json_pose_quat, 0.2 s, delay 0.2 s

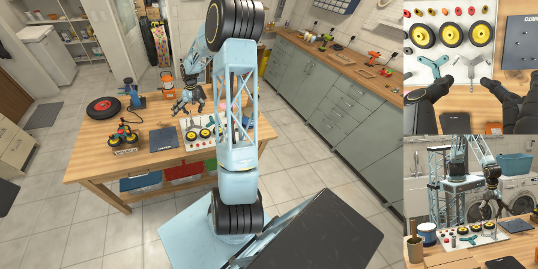R 690 -230 1027, -1 0 -100, 42 91 -1, 58, tips 0 -50 176, 30 124 157, 0 31 178, -30 124 157. Camera 5 160 1711, 54 -37 -76, -56 -83 0
{"arm": {"position": [0.690, -0.230, 1.027], "rotation": [0.003, -0.213, -0.977, 0.002], "gripper": 0.058, "thumb": [0.000, -0.050, 0.176], "index": [0.030, 0.124, 0.157], "middle": [0.000, 0.031, 0.178], "ring": [-0.030, 0.124, 0.157]}}

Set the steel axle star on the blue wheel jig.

{"arm": {"position": [0.690, -0.230, 1.021], "rotation": [0.000, -0.212, -0.977, 0.001], "gripper": 0.033, "thumb": [0.000, -0.032, 0.176], "middle": [0.000, 0.023, 0.178]}}
